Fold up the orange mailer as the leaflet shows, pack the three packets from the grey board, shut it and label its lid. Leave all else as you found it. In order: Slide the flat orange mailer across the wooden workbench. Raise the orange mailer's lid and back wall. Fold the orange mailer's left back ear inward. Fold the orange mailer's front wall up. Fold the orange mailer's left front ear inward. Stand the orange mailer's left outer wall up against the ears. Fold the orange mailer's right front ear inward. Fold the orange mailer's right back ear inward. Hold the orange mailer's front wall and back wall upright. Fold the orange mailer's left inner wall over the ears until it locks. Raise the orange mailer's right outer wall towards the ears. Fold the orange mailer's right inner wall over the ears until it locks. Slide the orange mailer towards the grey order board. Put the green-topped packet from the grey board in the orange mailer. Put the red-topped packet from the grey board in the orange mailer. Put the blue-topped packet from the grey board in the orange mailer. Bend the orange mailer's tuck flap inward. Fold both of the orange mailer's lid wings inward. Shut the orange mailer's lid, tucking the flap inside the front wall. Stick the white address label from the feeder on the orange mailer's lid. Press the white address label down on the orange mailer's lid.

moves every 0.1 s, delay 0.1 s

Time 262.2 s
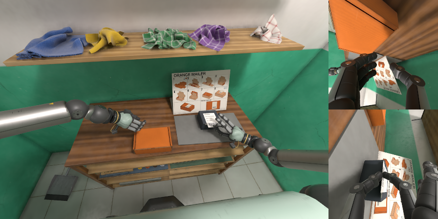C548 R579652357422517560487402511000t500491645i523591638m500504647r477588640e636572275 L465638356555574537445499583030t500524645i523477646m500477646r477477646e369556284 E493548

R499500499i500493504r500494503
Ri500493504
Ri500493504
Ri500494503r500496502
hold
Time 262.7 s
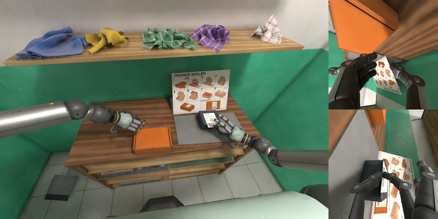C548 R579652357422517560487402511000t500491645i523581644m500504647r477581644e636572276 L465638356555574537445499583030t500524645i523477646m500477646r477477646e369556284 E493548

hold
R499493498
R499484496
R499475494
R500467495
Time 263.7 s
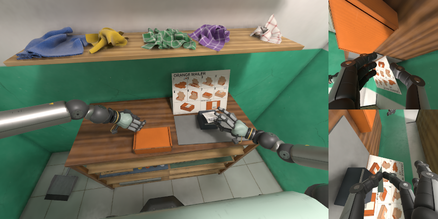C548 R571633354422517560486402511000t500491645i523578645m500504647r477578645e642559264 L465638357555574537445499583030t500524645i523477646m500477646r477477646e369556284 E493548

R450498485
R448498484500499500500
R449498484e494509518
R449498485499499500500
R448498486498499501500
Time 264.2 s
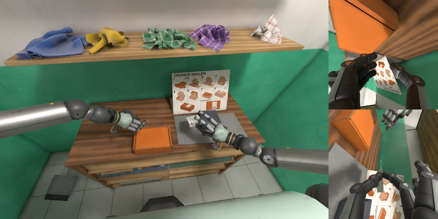C548 R543632347421518559486402511000t500491645i523578645m500504647r477578645e640563269 L465638356555574537445499583030t500524645i523477646m500477646r477477646e369556284 E493548

R448500485495500502500
R448499486494501502500
R448499486493501502500
R449499486491501503500e478521530
R448499486491501503500e475522531
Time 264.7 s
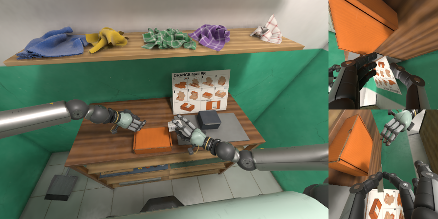C548 R515633340421521557490403522000t500491645i523578645m500504647r477578645e633573282 L465638356555574537445499583030t500524645i523477646m500477646r477477646e370556284 E493548

R449499487492501502500e471524530
R455499488492501502500e471523525
R461499489493501502500e473520521
R475499492496501502500
hold
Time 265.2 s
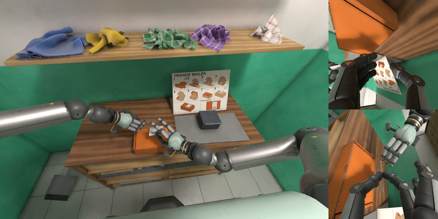C548 R490633334421526555495407537000t500491645i523578645m500504647r477578645e618585297 L465638356555574537445499583030t500524645i523477646m500477646r477477646e370556284 E493548

R500499499500500500500
hold
R501500499
R500507501 L510502500
R500517503 L524505501500501500500
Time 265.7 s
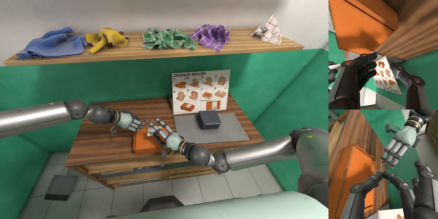C548 R489633334421526556496407537000t500491645i523578645m500504647r477578645e617587298 L465638356555574537445499583030t500524645i523477646m500477646r477477646e370556284 E493548

R500519501 L532507501
R501517497 L535506502
R502515493 L533506502500501500500e521505522
R501513492 L530506501e521506520
R500509494 L519503500e513504512
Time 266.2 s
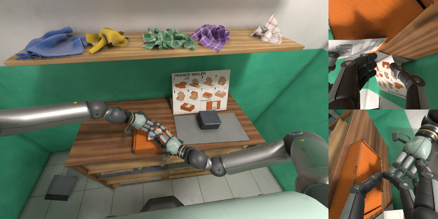C548 R489643333421526556496407537000t500491645i523578645m500504647r477578645e614591297 L483642357556574536446500584030t500524645i523477646m500477646r477477646e379559294 E493548

L508500499500500499500e506502505
hold
L501499498
hold
L502503499
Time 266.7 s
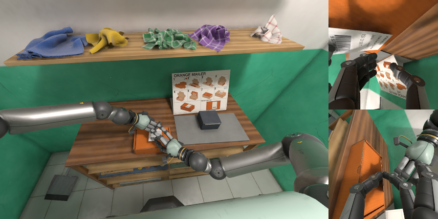C548 R490644332421525556497407537000t500491645i523578645m500504647r477583643e614593296 L486643358557574536446500584030t500524645i523477646m500477646r477478646e382561297 E493548

R498500501 L501510500
L500515500
R499500501 L499516500r500498500
L499511500r500499500
hold
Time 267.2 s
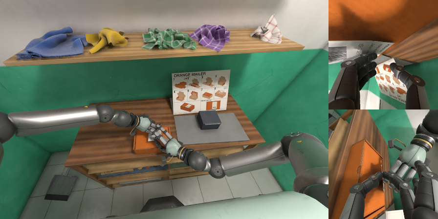C548 R489645333421526556496407537000t500491645i523578645m500504647r477579645e613593297 L486650358557574536447500584030t500524645i523477646m500477646r477477646e384564298 E493548

Lr500501500
Rt500511495m500484492r500499500
hold
hold
hold
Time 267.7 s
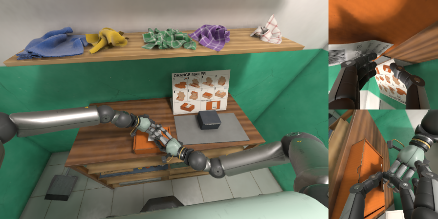C548 R489645333421526556496407537000t500491645i523578645m500504647r477577645e613593297 L486650358557574536446500584030t500524645i523477646m500477646r477477646e384565298 E493548

L499499500
hold
hold
hold
L500501499
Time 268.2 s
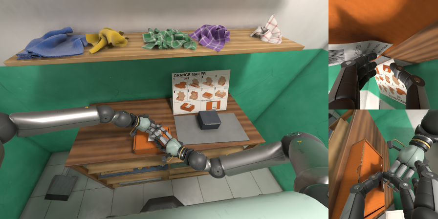C548 R489645333421526556496407537000t500491645i523578645m500504647r477577645e613593297 L486650359557574536446500584030t500524645i523477646m500477646r477477646e384565298 E493548

L500504499
L500506499
L500507499
L499507498
L499508498
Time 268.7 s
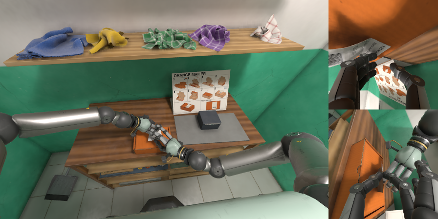C548 R489645333421526556496407537000t500491645i523578645m500504647r477577645e613593297 L486652359557574536446500584030t500524645i523478645m500477646r477477646e384566298 E493548

L499509499i500499502
L498509499
Li500497503
Li500497503
Li500497503
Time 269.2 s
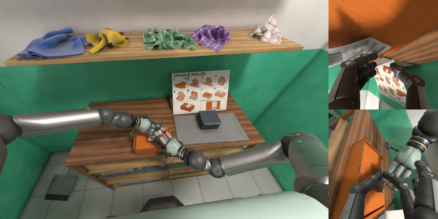C548 R489645333421526556496407537000t500491645i523578645m500504647r477577645e613593297 L486653359557574535446501584030t500524645i523478645m500477646r477477646e384567298 E493548

hold
Rt500510496m500485493 L498509499i500496504
R500500495t500504498m500493497
R501501490t500499500m500501500 L498510499
R501501489 L499510499
R501499489 Li500496504
R501498489t500502499m500502500
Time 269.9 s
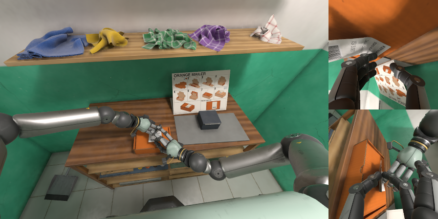C548 R490646331421526556496407537000t500487646i523578645m500504647r477577645e613594296 L486652359558574535446502584030t500524645i523478646m500477646r477477646e384566298 E493548

R500498490t500502498m500503500e500499501 L499509499i500495503
R500498490t500499497i500504498m500507500r500505498 Li500496503
R500498493t500495497i500514492m500511500r500513493
R500498494t500493497i500519489m500511500r500514492
Rt500495497i500516490r500516490 Li500500502
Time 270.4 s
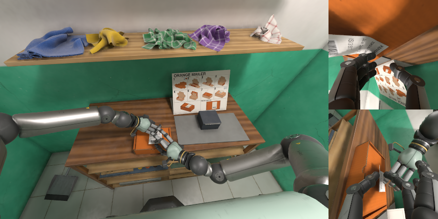C548 R490646329421526556496407536011t500481646i523582643m500510647r477582643e613594296 L486652359558574535447502585030t500524645i523474647m500477646r477477646e385566298 E493548

Rt500497497i500512491r500513491
Rt500500497r500510492 Li500501501
Rt500502500r500506495 Li500502501
Rt500504502r500504497 Li500502501
Rt500504502
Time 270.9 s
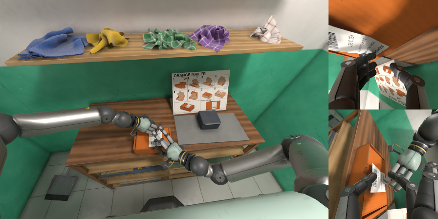C548 R490646328421526556496407537024t500476643i523597634m500518647r477600631e614594296 L486652359558574535446502584030t500524645i523475647m500477646r477477646e384567299 E493548

R500501502r500501499 Li500502501
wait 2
Li500503501
hold
R501499499t500499500m500501500
R509494492t500496500m500505500
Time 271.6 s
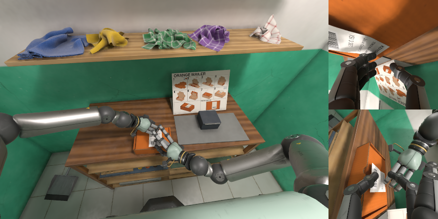C548 R490646329421526556496407537020t500480645i523597634m500518647r477602629e614594296 L486652359558574535446502584030t500524645i523476647m500477646r477477646e384567299 E493548

R518488483t500492500m500508500 Li500504500
R526486478500499500500t500489500m500511500
R531486479t500488500m500512500
R533486490501498498500t500487500m500512500
R532488503502496495500t500487500m500512500 L498508500i500504501
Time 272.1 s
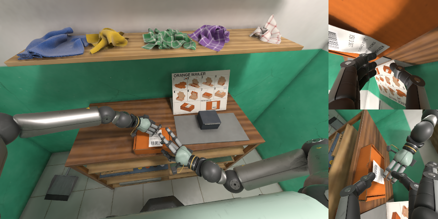C548 R501640320421526555495407537040t500471645i523597634m500528647r477602629e624588288 L486652359558574535447502584030t500524645i523476646m500477646r477477646e384567299 E493548

R534487515502493492500t500488500m500511500 L498496500i500504501
R536486522502492490500 L498483499
R538486525503492489500 L501476496i500502500
R540485524503491489500 L501479488i500498499
R540485524503491489500 L502488474501500501500
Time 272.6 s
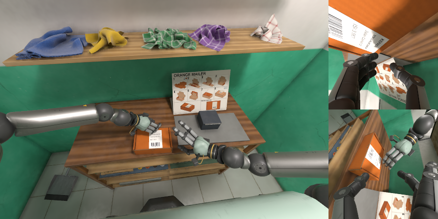C548 R520633327420536547477408531067t500457645i523597634m500542647r477602629e638565273 L486647358557574536446501584030t500524645i523480647m500477646r477477646e383564297 E493548

R539485524503491489500 L502496463500499501500e491498492
R533487521502492490500 L502500459500499501500e491501491
R526490518501494492500 L502501462e494503492
R515494510501497495500 L501508474
L500514486500499500500
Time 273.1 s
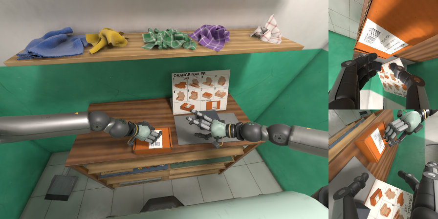C548 R540626339421549537456413522069t500456645i523597634m500542647r477602629e642555262 L487644341555575537445499584030t500524645i523477646m500477646r477477646e378563293 E493548

L499517494
R498500499 L499517497
L499511499
hold
hold
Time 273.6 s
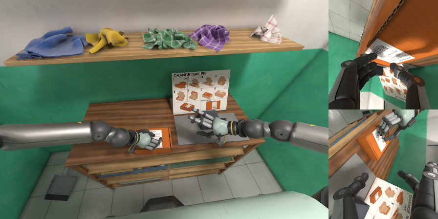C548 R541626340422550537455413521069t500456645i523597634m500542647r477602629e642554262 L487652337555575537445499583030t500524645i523477646m500477646r477477646e378568292 E493548

hold
hold
hold
R499499498
R498499497
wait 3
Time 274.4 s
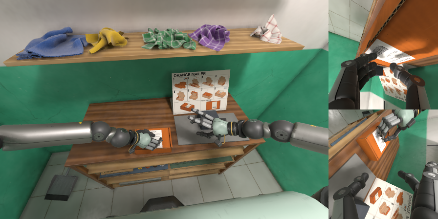C548 R541626339422550537455413521069t500456645i523597634m500542647r477602629e642554262 L487652337555575537445499583030t500524645i523477646m500477646r477477646e378568292 E493548

L500500499
L500501499
L499502499
L499503500
L499503504
L498503511
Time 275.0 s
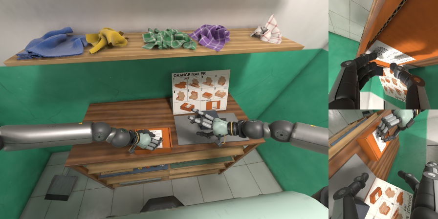C548 R541626340422550537455413521069t500456645i523597634m500542647r477602629e642554262 L487653337555575537445499583030t500524645i523477646m500477646r477477646e378569292 E493548

L497503517
L497503519i500502501
L497502520
L496502520501500501500i500504501
L497502520
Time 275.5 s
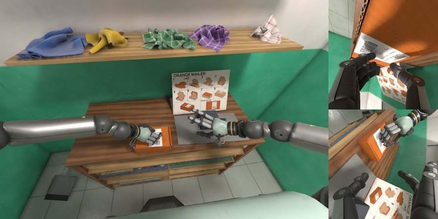C548 R541626340422550537455413521069t500456645i523597634m500542647r477602629e642554262 L487653347555575536445500583030t500524645i523474647m500477646r477477646e380568294 E493548

L497502519i500506500
L497502518
L497502518i500506500
L497502519
L497502518
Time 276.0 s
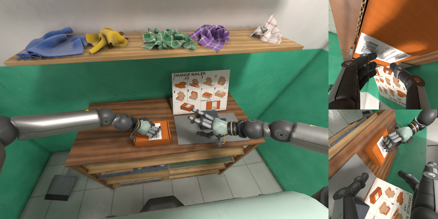C548 R541626340422550537455413521069t500456645i523597634m500542647r477602629e642554262 L486653357555575537445500583030t500524645i523478647m500477646r477477646e383567297 E493548

L497502512
L498502505
Li500502499
hold
hold
hold
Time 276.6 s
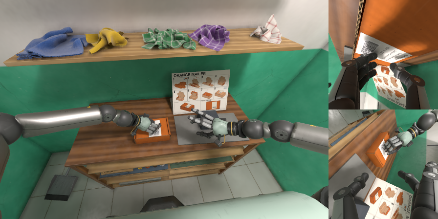C548 R541626340422550537455413521069t500456645i523597634m500542647r477602629e642554262 L485653361555575537445500583030t500524645i523478646m500477646r477477646e385567299 E493548

L498496500
L498491501i500502500
L499492508i500499500
L498498513
L498505509i500498500
L499510503
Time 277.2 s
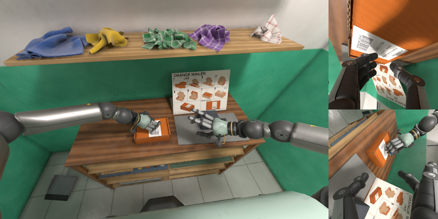C548 R541626339422550537455413521069t500456645i523597634m500542647r477602629e642554262 L485651365555575537445499583030t500524645i523479646m500477646r477477646e386566299 E493548

L499508499
L498503499i500499501
L498497499
L498491501
L498491509i500499501
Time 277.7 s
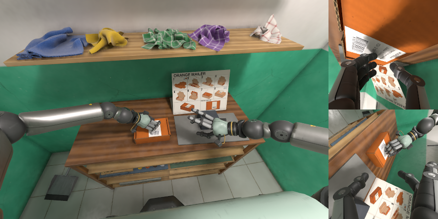C548 R541626340422550537455413521069t500456645i523597634m500542647r477602629e642554262 L484652366554575537445499583030t500524645i523477646m500477646r477477646e386567300 E493548

L497497514e508497507
L498505510e508501506
L499509503i500501500e505504503
L499507499
L498503499
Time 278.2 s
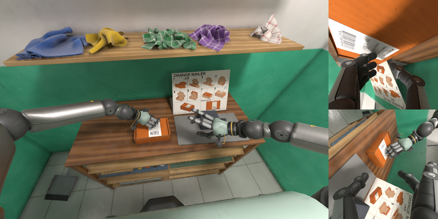C548 R541626339422550537455413521069t500456645i523597634m500542647r477602629e642554262 L484652370555575537445499584030t500524645i523477647m500477646r477477646e388567301 E493548

L498497500
L498492503
L498492513
L497498519
L497504513
